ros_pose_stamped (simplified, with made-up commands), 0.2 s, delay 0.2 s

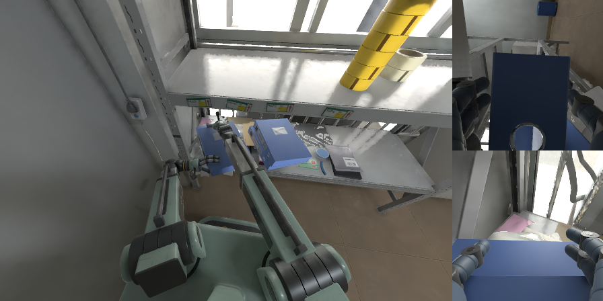R 778 194 167, 80 38 -46, 47 -88 9, 96, tips 0 -57 145, 12 56 147, -12 56 147. L 463 127 138, 17 -99 0, 0 0 -100, 96, tips 0 57 145, 12 -56 147, -12 -56 147. Camera 34 12 830, 61 9 -79, 15 -99 0
right_pose: {position: {x: 0.7777, y: 0.1937, z: 0.1674}, orientation: {x: -0.823, y: -0.233, z: -0.510, w: 0.089}}
right_gripper: {position: 0.0959}
right_thumb: {thumb_x: 0.0000, thumb_y: -0.0571, thumb_z: 0.1453}
right_index: {index_x: 0.0115, index_y: 0.0559, index_z: 0.1466}
right_middle: {middle_x: -0.0115, middle_y: 0.0559, middle_z: 0.1466}
left_pose: {position: {x: 0.4627, y: 0.1268, z: 0.1377}, orientation: {x: -0.058, y: 0.706, z: -0.703, w: 0.060}}
left_gripper: {position: 0.0955}
left_thumb: {thumb_x: 0.0000, thumb_y: 0.0570, thumb_z: 0.1453}
left_index: {index_x: 0.0115, index_y: -0.0556, index_z: 0.1470}
left_middle: {middle_x: -0.0115, middle_y: -0.0556, middle_z: 0.1470}

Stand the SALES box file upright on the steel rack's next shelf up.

right_pose: {position: {x: 0.7656, y: 0.1874, z: 0.1838}, orientation: {x: -0.823, y: -0.234, z: -0.510, w: 0.087}}
right_thumb: {thumb_x: 0.0000, thumb_y: -0.0573, thumb_z: 0.1453}
right_index: {index_x: 0.0115, index_y: 0.0564, index_z: 0.1469}
right_middle: {middle_x: -0.0115, middle_y: 0.0564, middle_z: 0.1469}
left_gripper: {position: 0.0958}
left_thumb: {thumb_x: 0.0000, thumb_y: 0.0569, thumb_z: 0.1448}
left_index: {index_x: 0.0115, index_y: -0.0559, index_z: 0.1470}
left_middle: {middle_x: -0.0115, middle_y: -0.0559, middle_z: 0.1470}
